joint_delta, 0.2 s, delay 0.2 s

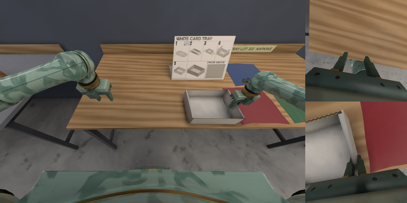R joints 61 64 -70 76 105 -89 37, 477 -488 49, 1 0 -100, -1 -100 0, 9. L joints 74 54 -70 122 109 -115 103, 435 230 180, 16 1 -99, 0 -100 -1, 50. Torso joints 344. Base. Head 0 54. Camera 137 0 570, 58 0 -81, 0 -100 0

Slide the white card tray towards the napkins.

R511511503518512479515517 L515482480517522486547500 B500500500
